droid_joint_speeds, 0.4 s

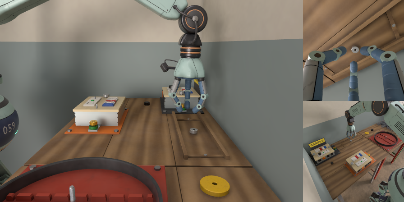R joints 5 52 62 1 60 -23, 630 -52 84, -1 0 -100, 95 31 -1, 34, tips 0 -25 147, 21 12 146, -21 13 147. Torso joints 288. Base. Camera 464 -718 271, 8 97 -24, 100 -8 0

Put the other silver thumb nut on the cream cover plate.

[0.04, 0.30, -0.31, 0.01, 0.02, -0.48, 0.76, 0.000, 0.000, 0.000, 0.000, 0.000, 0.000, 0.000, 0.000, 0.000, 0.000, 0.000, 0.000, 0.000]
